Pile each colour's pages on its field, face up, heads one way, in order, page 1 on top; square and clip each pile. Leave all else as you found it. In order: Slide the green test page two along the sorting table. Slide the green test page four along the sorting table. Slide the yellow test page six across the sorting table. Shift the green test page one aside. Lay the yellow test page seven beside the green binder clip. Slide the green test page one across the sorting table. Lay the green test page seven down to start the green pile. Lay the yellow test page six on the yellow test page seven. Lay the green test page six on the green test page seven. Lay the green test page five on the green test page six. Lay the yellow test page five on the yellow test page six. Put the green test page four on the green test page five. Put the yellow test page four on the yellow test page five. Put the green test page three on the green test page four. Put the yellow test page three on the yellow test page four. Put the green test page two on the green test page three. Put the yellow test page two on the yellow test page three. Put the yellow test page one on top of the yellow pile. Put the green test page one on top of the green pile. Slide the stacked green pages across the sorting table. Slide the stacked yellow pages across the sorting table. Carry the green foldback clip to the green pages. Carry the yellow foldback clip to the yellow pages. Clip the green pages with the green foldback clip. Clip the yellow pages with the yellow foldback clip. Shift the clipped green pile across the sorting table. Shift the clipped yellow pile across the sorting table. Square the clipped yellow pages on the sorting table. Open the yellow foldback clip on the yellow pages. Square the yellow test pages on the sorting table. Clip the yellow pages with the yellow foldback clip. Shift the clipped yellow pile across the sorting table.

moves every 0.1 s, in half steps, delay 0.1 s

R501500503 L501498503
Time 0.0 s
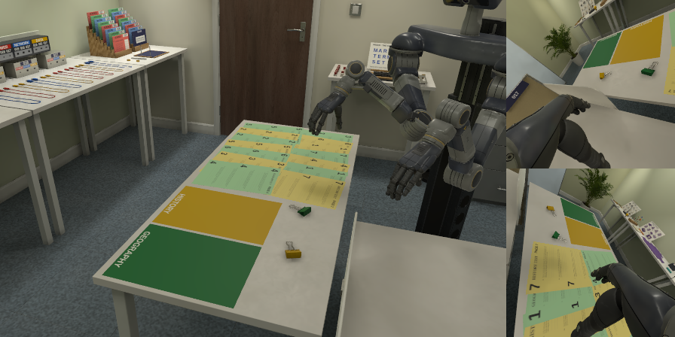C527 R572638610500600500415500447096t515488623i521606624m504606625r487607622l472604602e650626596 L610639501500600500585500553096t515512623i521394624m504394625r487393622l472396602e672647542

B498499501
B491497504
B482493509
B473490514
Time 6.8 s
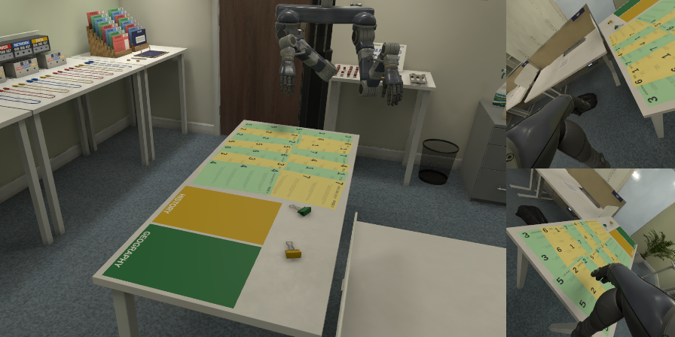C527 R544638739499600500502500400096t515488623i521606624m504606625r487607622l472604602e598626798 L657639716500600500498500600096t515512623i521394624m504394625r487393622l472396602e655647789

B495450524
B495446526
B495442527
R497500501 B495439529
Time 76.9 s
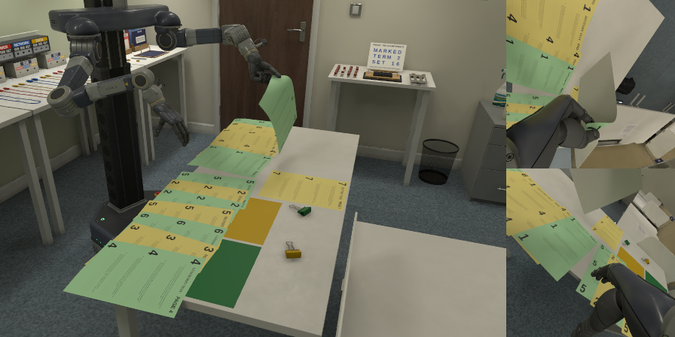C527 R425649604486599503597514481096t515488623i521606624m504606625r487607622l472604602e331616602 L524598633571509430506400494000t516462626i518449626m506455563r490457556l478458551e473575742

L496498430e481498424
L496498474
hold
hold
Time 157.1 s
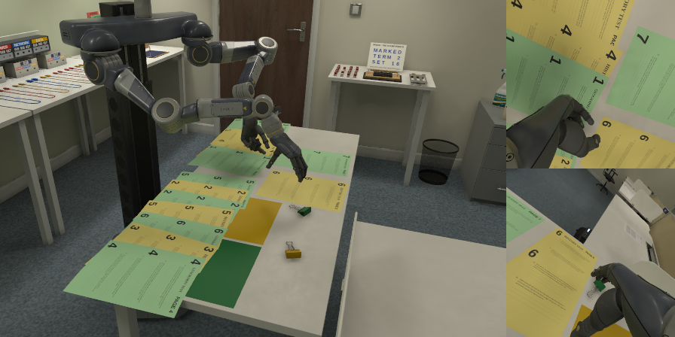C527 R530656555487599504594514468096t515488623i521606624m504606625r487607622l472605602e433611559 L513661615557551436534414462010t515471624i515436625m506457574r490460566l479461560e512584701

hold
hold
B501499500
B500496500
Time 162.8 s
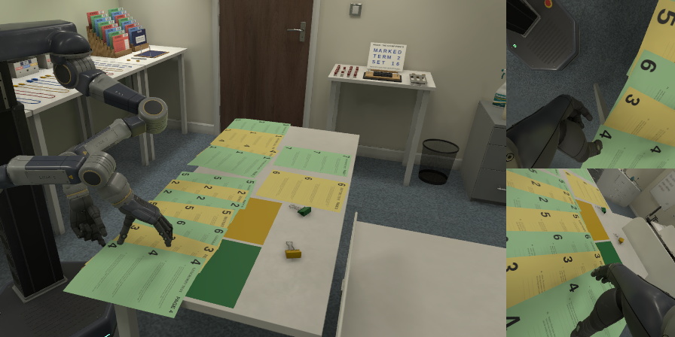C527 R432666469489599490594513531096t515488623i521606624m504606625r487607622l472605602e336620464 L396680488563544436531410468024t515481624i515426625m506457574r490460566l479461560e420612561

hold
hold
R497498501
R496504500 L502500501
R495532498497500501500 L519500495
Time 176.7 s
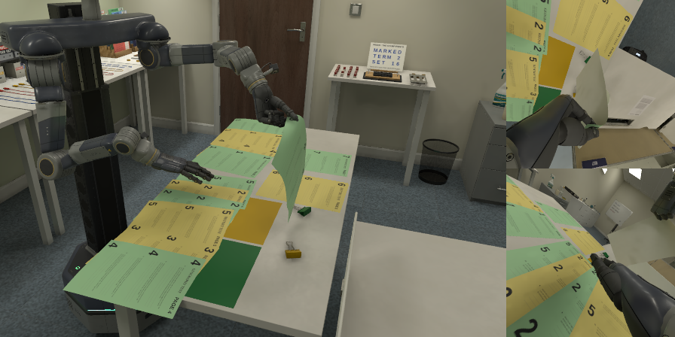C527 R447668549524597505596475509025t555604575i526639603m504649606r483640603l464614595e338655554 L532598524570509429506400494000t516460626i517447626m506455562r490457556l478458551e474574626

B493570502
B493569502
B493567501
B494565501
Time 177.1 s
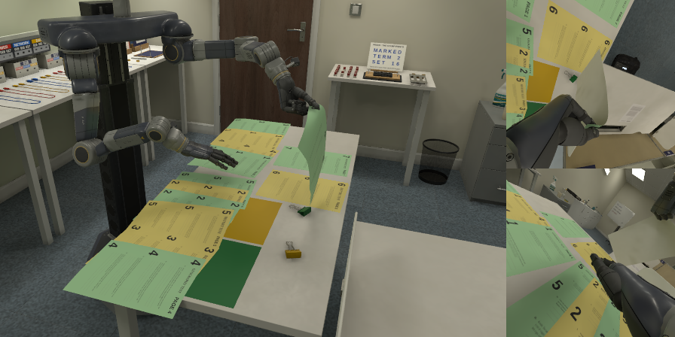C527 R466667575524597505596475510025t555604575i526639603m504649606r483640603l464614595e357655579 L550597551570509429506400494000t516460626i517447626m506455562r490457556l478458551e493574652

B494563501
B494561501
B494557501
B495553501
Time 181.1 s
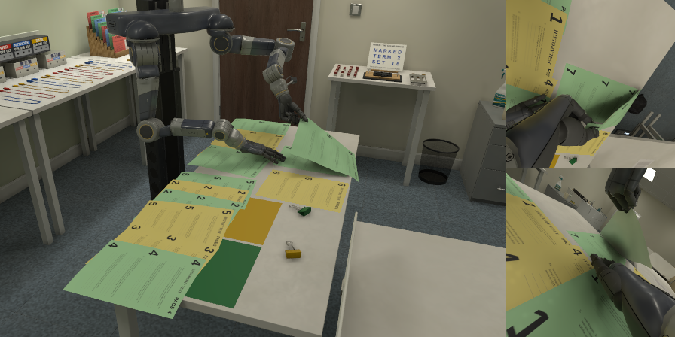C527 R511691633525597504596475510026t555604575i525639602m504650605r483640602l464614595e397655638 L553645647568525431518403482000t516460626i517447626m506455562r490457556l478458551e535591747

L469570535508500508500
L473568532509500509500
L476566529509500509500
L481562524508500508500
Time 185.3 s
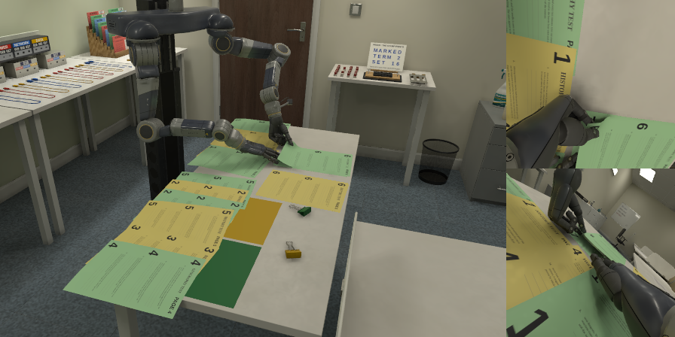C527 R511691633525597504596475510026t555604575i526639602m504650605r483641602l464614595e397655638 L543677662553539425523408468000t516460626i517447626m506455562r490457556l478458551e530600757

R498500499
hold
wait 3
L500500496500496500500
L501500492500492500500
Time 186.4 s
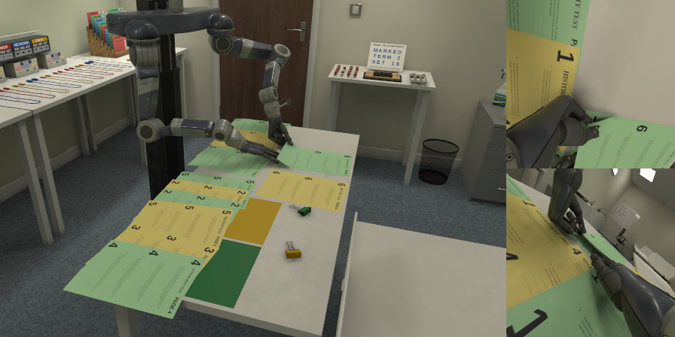C527 R511691633525597504596475510026t555604575i526639602m504650605r483641602l464614595e397655638 L542677662555539426524408469000t516460626i517447626m506455562r490457556l478458551e530601757

hold
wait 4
R497492501
R494484499
R473486497
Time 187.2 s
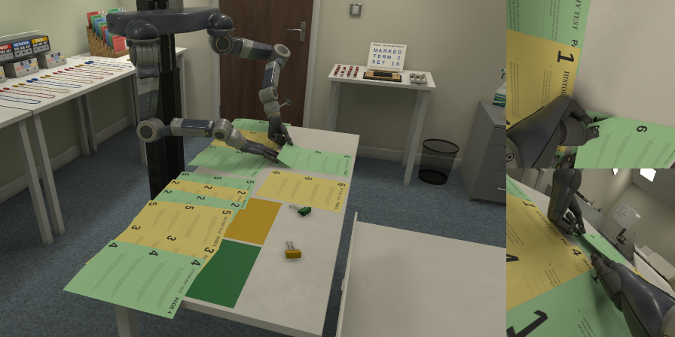C527 R511690633525597504596475510025t555604575i525639603m504650606r483640603l464614595e397655638 L542677662555539426524408469000t516460626i517447626m506455562r490457556l478458551e530601757

R450492495
R441490496
R445482495
R467452494
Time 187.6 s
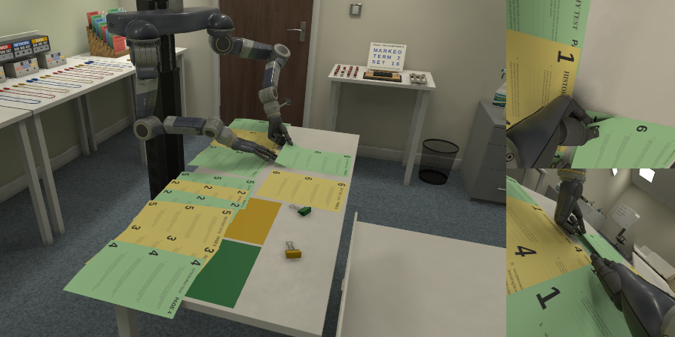C527 R501687632525597504596475510025t555604575i525639603m504650606r483640603l464614595e392657647 L542677662555539426524408469000t516460626i517447626m506455562r490457556l478458551e530601757

R494424493499502502500
R526426490500508509500
R555442485502514516500
R578454478503518519500
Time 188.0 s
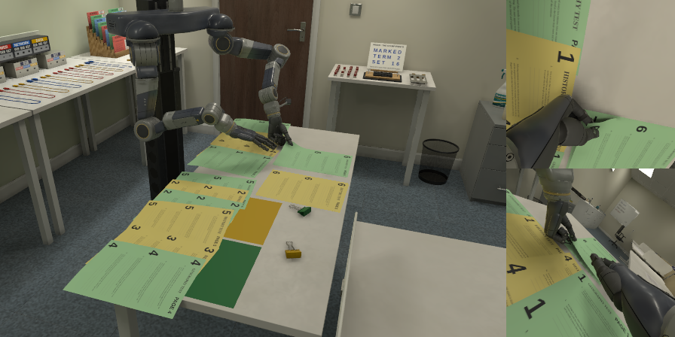C527 R502673630521598503598479506025t555604575i525638603m504650606r483640603l464614595e394656643 L542677662555539426524408469000t516460626i517447626m506455562r490457556l478458551e530601757

R591460472503522519500
R595462472503524519500 L497498501
R595464472502524521500
R595464472502524521500e621414464
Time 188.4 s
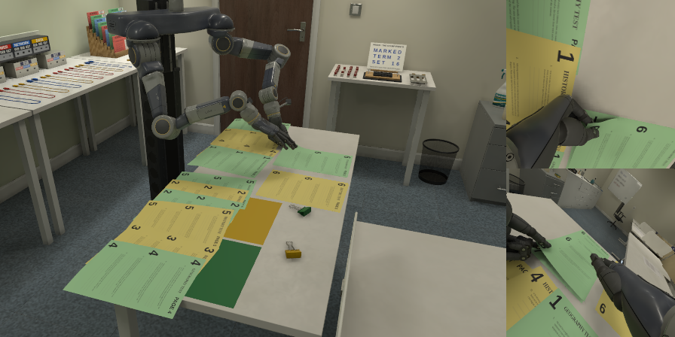C527 R522665624505600502599495489025t555604575i525638603m504650606r483640603l464614595e417645620 L542677662555539426524408469000t516460626i517447626m506455562r490457556l478458551e530601757

R594466471501524518500e616408486
R586468473502522516500e602408506
R576472477502518516500
R556480481501514512500
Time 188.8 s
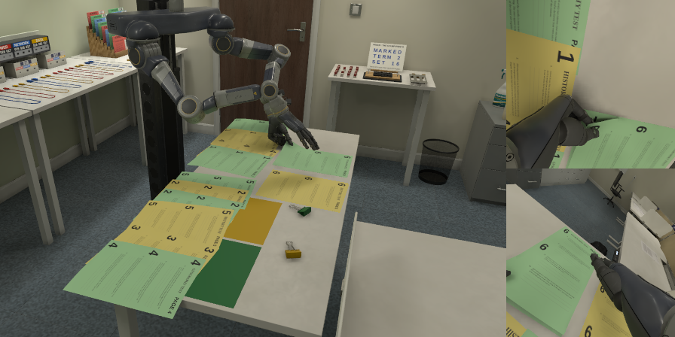C527 R542658618490599504596510472025t555604575i525638603m504650606r483640603l464614595e443625616 L542677662555539426524408469000t516460626i517447626m506455562r490457556l478458551e530601757

R524490491
hold
R495502496
hold
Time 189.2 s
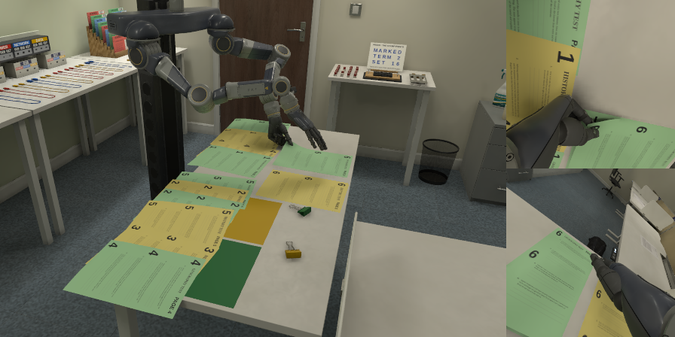C527 R547656616487599505594514468025t555604575i525638603m504650606r483640603l464614595e452615620 L542677662555539426524408469000t516460626i517447626m506455562r490457556l478458551e530601757

hold
Rt503499501i500499501
Rt517485509i499492507m500495504r500498501
Rt522457527i497481515m500482513r501491507l501499501
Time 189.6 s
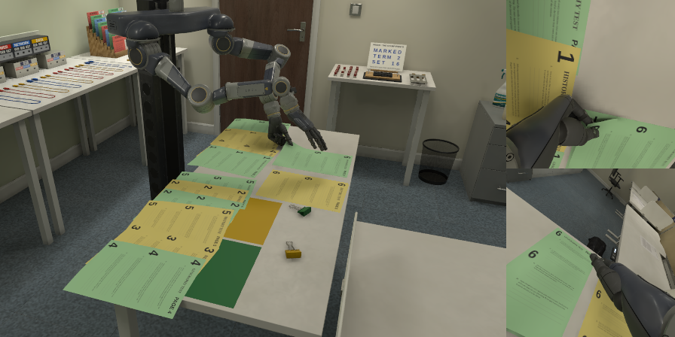C527 R548656616487599505594514468026t557603575i525638603m504649606r483640603l464614595e452615620 L542677662555539426524408469000t516460626i517447626m506455562r490457556l478458551e530601757

Rt504428543i496473518m500471517r503483512l503496504
Rt464410542i497480513m500465514r503476514l506494505
Rt444427526i498484508m500474508r503482509
Rt451455507m500486502r502484507l504497503
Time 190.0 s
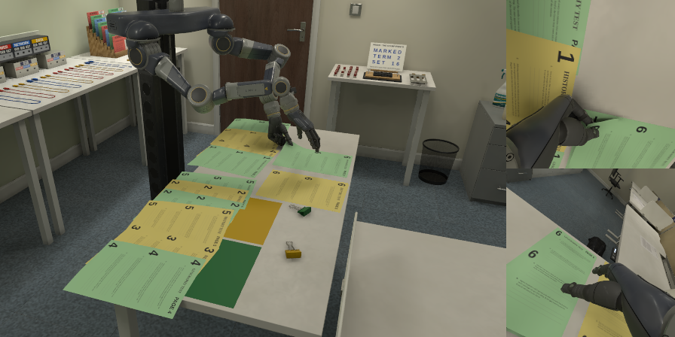C527 R548656616487599505594514468077t555522623i522612622m504615624r486619617l469609599e452615620 L542677662555539426524408469000t516460626i517447626m506455562r490457556l478458551e530601757

Rt474477497l502496503
Rt489489497
Lt500486496i501511496m500500501
Lt500495498i500503498m500501505r500500503l500500502
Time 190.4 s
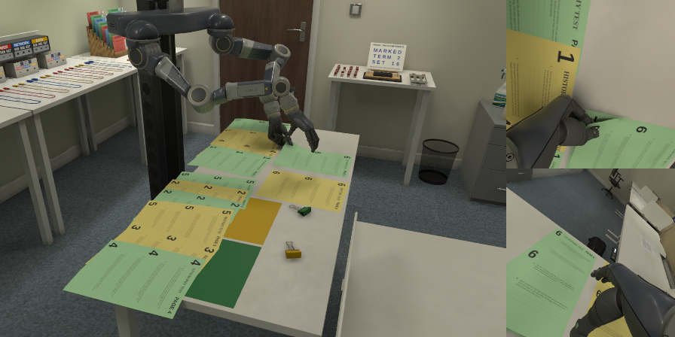C527 R548656616487599505594514468096t516489623i521605624m505607625r488607622l471604602e452615620 L542677662555539426524408469000t516460626i517447626m506455562r490457556l478458551e530601757

Lt499506499i498492500m500502508r500503505l501503505
Lt499510498i498487500m500503509r500502509l501503507
Lt500511498i498487498m500502505
Lt500507499i499492499m500500503r500500504l500500504
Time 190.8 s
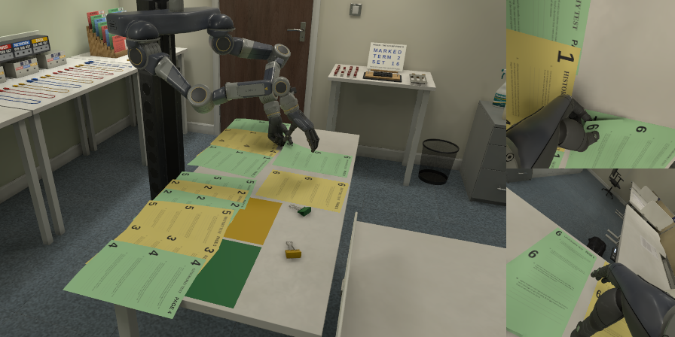C527 R548656616487599505594514468096t515488623i521605624m505607625r488607622l472604602e452615620 L542676662555539426524408469002t515466625i516441626m506458570r490460563l479461557e530601757

Lm500499503r500500502l500500502
Li499492502m500499502
L497502501i499492502
L497500501i499491502m500498502
L498498499i499491502
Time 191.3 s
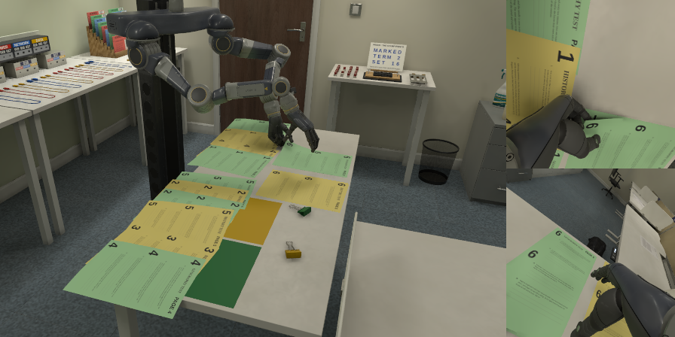C527 R548656616487599505594514468096t515488623i521605624m505607625r488607622l472604602e452615620 L542676662555539426524408469007t515471624i516440624m506458573r490459566l479461559e530601757

L498496499i498491502m500498502
L497496501
L497496501m499500500
L497494501i499495500m500500499
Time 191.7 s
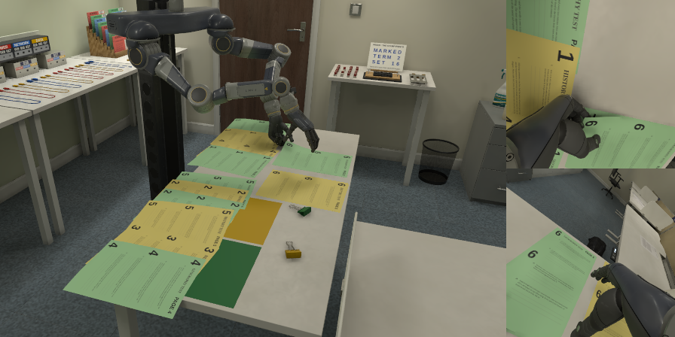C527 R548656616487599505594514468096t515488623i521605624m505607625r488607622l472604602e452615620 L543675661555539426524408469011t515471624i515434626m507456575r490459566l479461559e530600757

hold
L493496506502500501500i500498500
L483494519507500505500i500499500
L474490530512500507500i500501500
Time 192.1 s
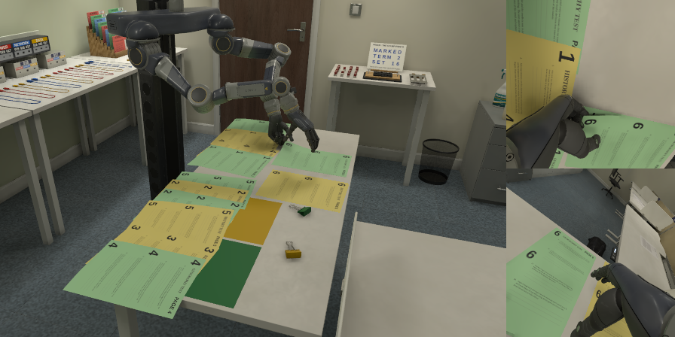C527 R548656616487599505594514468096t515488623i521605624m505607625r488607622l472604602e452615620 L542674662555540427524408468013t515471624i514431626m507456574r490459566l479461559e531599757

L470488533514500508500i500504499
L473480532512500507500
L473466532507500505500i500503499
L472452534503500503500i500502500
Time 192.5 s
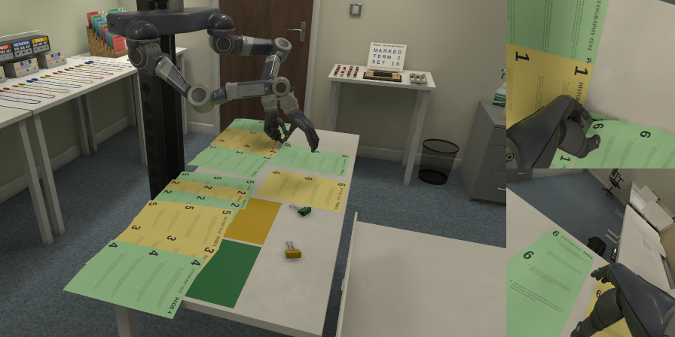C527 R548656616487599505594514468096t515488623i521605624m505607625r488607622l472604602e452615620 L536672669552550431530413460011t515471624i515434625m507456574r490459566l479461559e531593759

L471442535
L475448526
L486474511
hold
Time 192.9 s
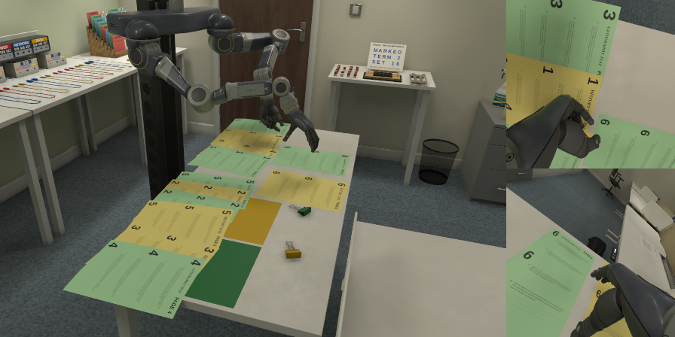C527 R548656616487599505594514468096t515488623i521605624m505607625r488607622l472604602e452615620 L531661676551551431531414459010t515471624i515436626m507456574r490459566l479461559e529584766

hold
hold
L497498501 B500498500
B499493500
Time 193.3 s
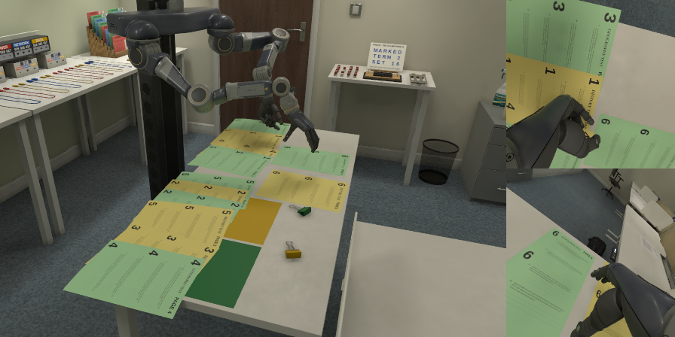C527 R548656616487599505594514468096t515488623i521605624m505607625r488607622l472604602e452615620 L531661676551552431531414459010t515471624i515436626m507456574r490459566l479461559e529584766

B498485500
B497476499
B496467499
B495459499
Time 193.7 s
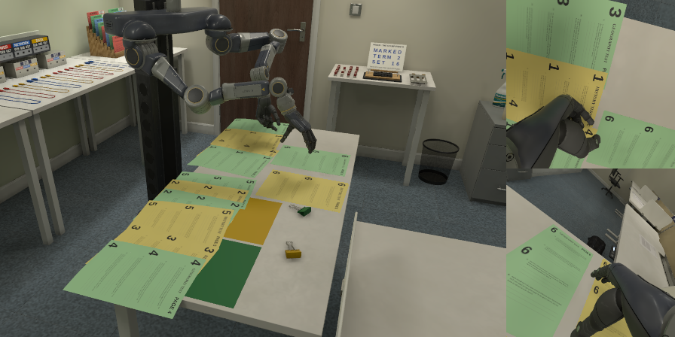C527 R543656612487599504594514468096t515488623i521605624m505607625r488607622l472604602e447615615 L526661673551551431531414459010t515471624i515436626m507456574r490459566l479461559e525584762

R496498500500500500500 B494453499
B494448499
B493443499
B492439498
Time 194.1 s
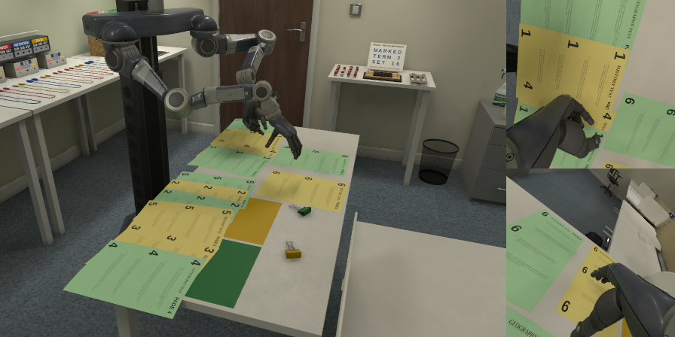C527 R527656597487599505594514468096t515488623i521605624m505607625r488607622l472604602e432615601 L511660658551551431531414459010t515471624i515436626m507456574r490459566l479461559e510584747

B492435498
B492433498
R496498498 B492432499
B492433499
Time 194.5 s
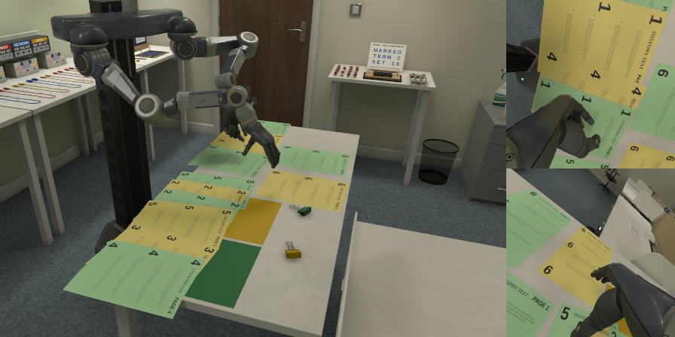C527 R506656577487599505593514467096t515488623i521605624m505607625r488607622l472604602e410615582 L489660638551551431531414459010t515471624i515436626m507456574r490459566l479461559e489584728

B492434498
B492436498
B492439499
B493444499
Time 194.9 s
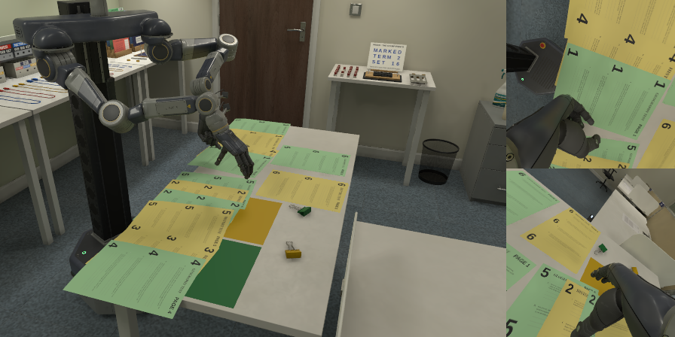C527 R483656556487599505593514467096t515488623i521605624m505607625r488607622l472604602e388615562 L467660617550551431531414459010t515471624i515436626m507456574r490459566l479461559e467584707

R497498501 B494450499
B494456499
B495462499
B496470499
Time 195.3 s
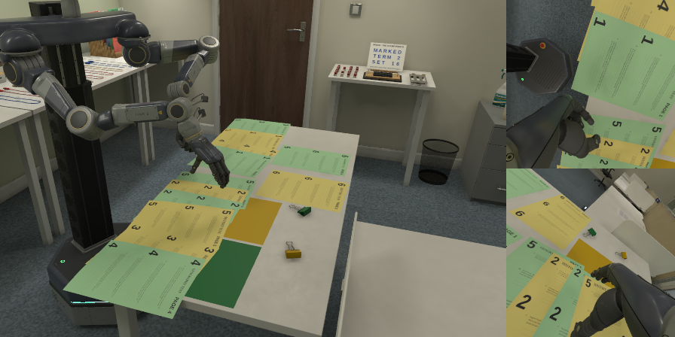C527 R465656540487599505593514466096t515488623i521605624m505607625r488607622l472604602e370615546 L449660601550552431530414458010t515471624i515436626m507456574r490459566l479461559e449584691

B498478499
B499487500
B499495500
hold
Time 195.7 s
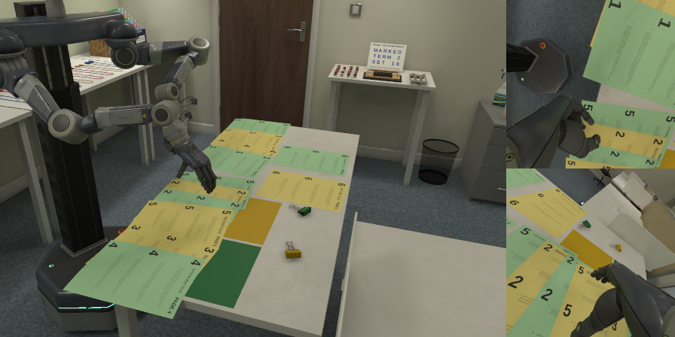C527 R457656533487599505593514466096t515488623i521605624m505607625r488607622l472604602e362615539 L441660594550552430530414458010t515471624i515436626m507456574r490459566l479461559e442584684

hold
hold
hold
hold
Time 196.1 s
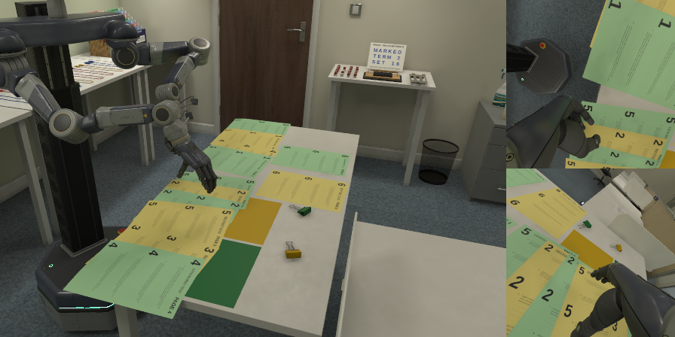C527 R458656534487599505593514466096t515488623i521605624m505607625r488607622l472604602e362615539 L442661595550551430531414459010t515471624i515436626m507456574r490459566l479461559e442584684

R496506509498484499500 L463512504497488497500t500509501i500491500
R496514518496470498500 L431528509494478493500i500490500
R496516520496466500500 L422532507494474493500t500508500
R496516520497464501500 L428532505494474493500
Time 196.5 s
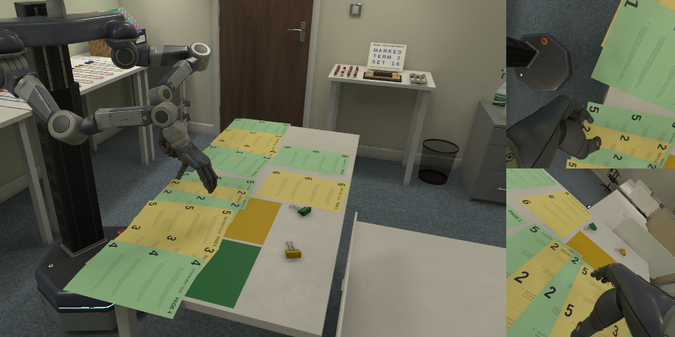C527 R457658535487599502596513477096t515488623i521605624m505607625r488607622l472604602e361616539 L435664595557549434532413463019t515477625i515429626m507456574r490459566l479461559e442592682

R497516523498464499500 L446538503494480493500
R496516520496466498500 L469546501495486496500
R496516520496466498500 L489556500
R495516522497466501500 L503556497
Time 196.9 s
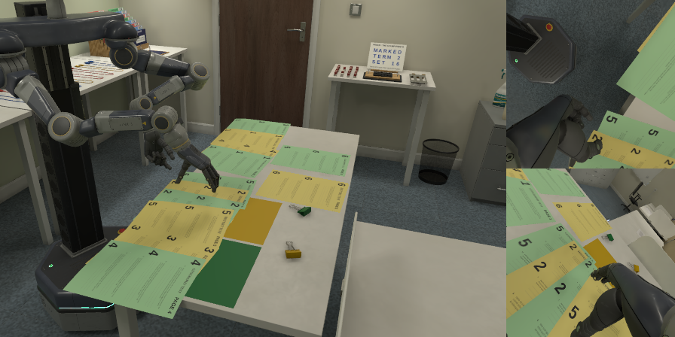C527 R457662540487599496599513503096t515488623i521605624m505607625r488607622l472604602e361618540 L424672596568544442533410471024t515480624i515426626m507456574r490459566l479461559e440609674

R495516522497466501500 L505536498
R496514518496468498500
R495508511498480499500
hold
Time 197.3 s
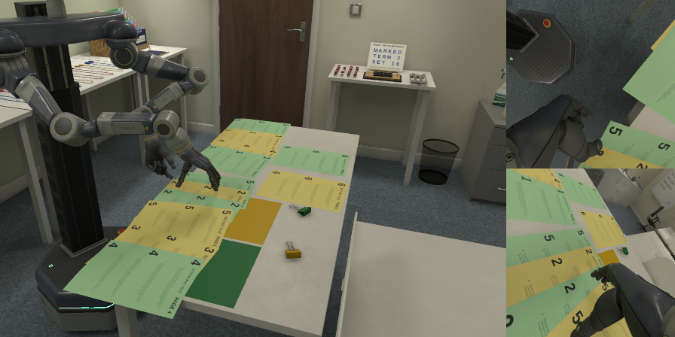C527 R457666544488599490595514528096t515488623i521605624m505607625r488607622l472604602e361618541 L425680596569543442533410472024t515480624i515426626m507456574r490459566l479461559e439612673

R498498499
hold
hold
hold
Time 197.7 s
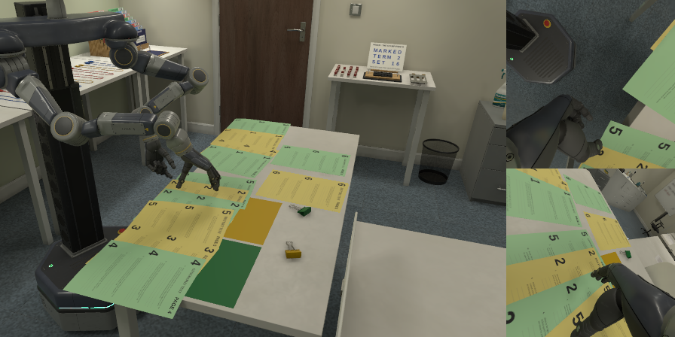C527 R457666544489599489594514531096t515488623i521605624m505607625r488607622l472604602e362618542 L425680596569544442533410472024t515480624i515426626m507456574r490459566l479461559e439612673

R496498500
hold
hold
hold
R496532500 L520500494e501494507
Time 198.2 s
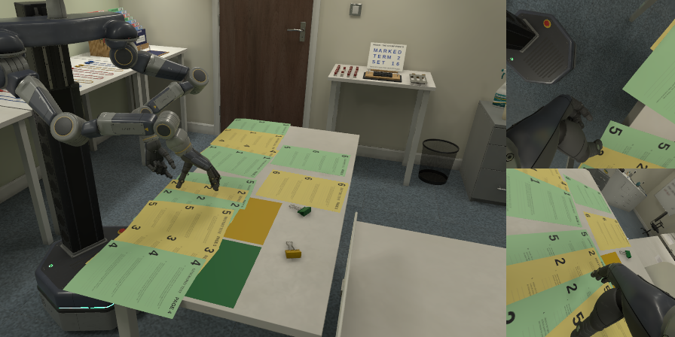C527 R456666544489599489594514531096t515488623i521605624m505607625r488607622l472604602e361618542 L425680596569544442533410472024t515480624i515426626m507456574r490459566l479461559e439612673

R494562499499498497500 L542500488
R494556499 L550498485
R496534498 L548496486
R497514501500500500500 L533480490500500500500
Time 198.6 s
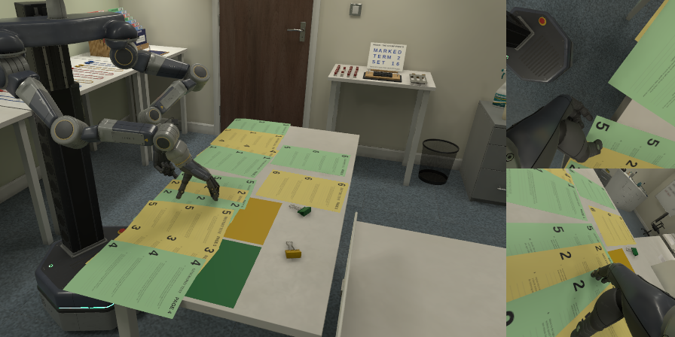C527 R456676544490599489594514532096t515488623i521605624m505607625r488607622l472604602e360621543 L434680593569544442533410472024t515480624i515426626m507456574r490459566l479461559e440609675

L518462495
L518456495
Rm500500501 L522460494
L515476496
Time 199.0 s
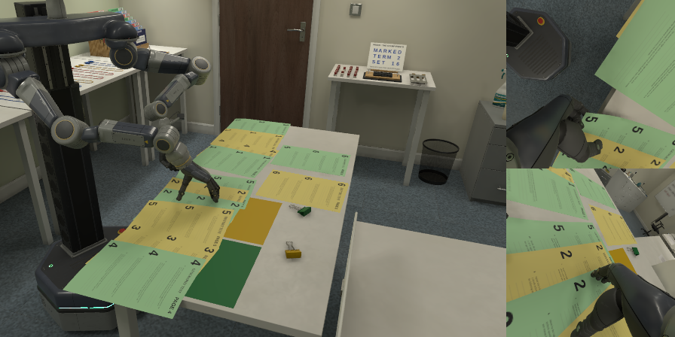C527 R456677544490599489594513532096t515488623i521605624m504607625r488607622l472604602e360621544 L440673592569544442533410472024t515480624i515426626m507456574r490459566l479461559e442602675

hold
R496502500 L497498501
hold
hold
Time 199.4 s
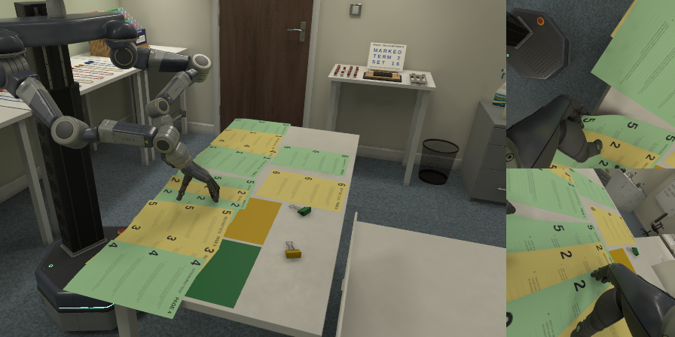C527 R456677544490599489594513532096t515488623i521605624m504606625r488607622l472604602e360622544 L441671592569544442533410472024t515480624i515426626m507456574r490459566l479461559e443599676

L497504501t500495500i500506500
L495508502
L495508502t500495500i500506500
R495500498 L495508502t500496500i500506500
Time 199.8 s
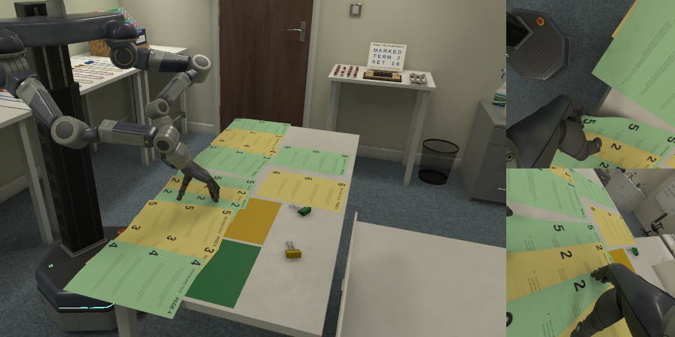C527 R456677544490599489594513532096t515488623i521605624m504606625r488607622l472604602e360622544 L440672592569544442533410472018t515476624i515431626m507456574r490459566l479461559e443600676

R491486485 L494508504t500497500i500506500
R488474468 L494508504t500497500i500506500
R481478444 L493506501t500496500i501506500
R476496430 L495506502i501506500
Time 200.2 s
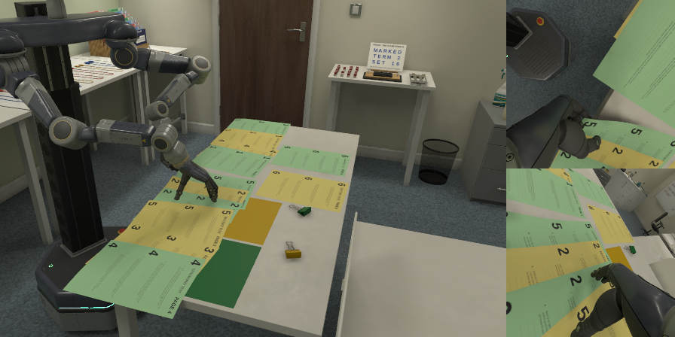C527 R455674539490599489594514532096t515488623i521605624m504607626r488607622l472604602e360621542 L440674593569544442533410472011t515473624i515437626m507456574r490459566l479461559e442601676

R481512448 L494508504t500496500i501506500
R491522476 L494508504t500496500i500506500
R496516494 Lt500496500i501506500
L497500501t500496500i501506499
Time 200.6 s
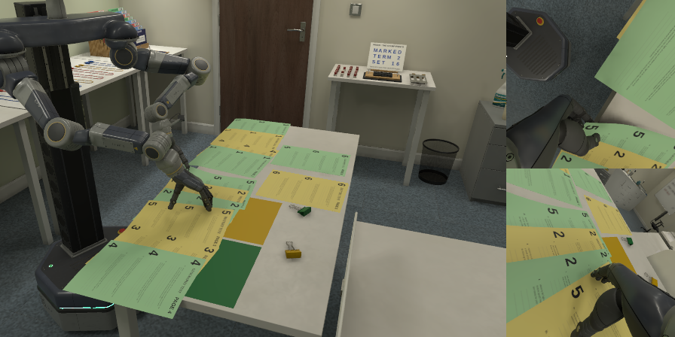C527 R452677530490599489594513532096t515488623i521605624m504606626r488607622l472604602e358621538 L439676593569544442533410472003t515468624i516444626m507456574r490459566l479461559e442603676

Lt500496500i501507499
Lt500496500
Lt500496500i500503499
Rm499500500 Lt499495500i500503499
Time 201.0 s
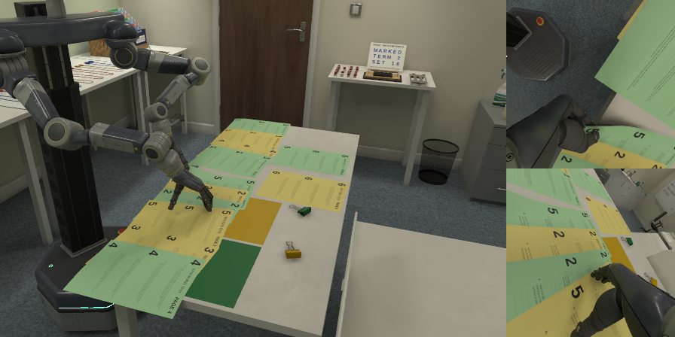C527 R452677530490599489594513532096t515488623i521605624m504606626r488607622l472604602e358621539 L439676593569544442533410472000t515464624i517450625m507456574r490459566l479461559e442603676

Lt500494500
R496502500 Lt500494499
Lt500492499
Lt500494499i500502499
